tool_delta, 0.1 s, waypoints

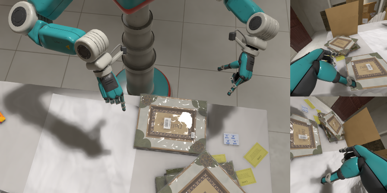R -76 653 279, 1 100 -1, 47 -1 -88, 47, tips 10 -8 81, 10 69 82, 4 29 49, -7 26 44, -14 26 40. L 215 649 324, -62 77 -15, -22 1 97, 47, tips 10 8 81, 10 -69 82, 4 -29 50, -7 -26 44, -14 -25 40. Camera 849, 0 92 39, 100 0 0

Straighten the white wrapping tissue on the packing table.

R500499531500500500501t500500500i500500500m500500500r501500500l500499501 L480501524500499499501t500500500i500500500m500500500r500500500l500500500
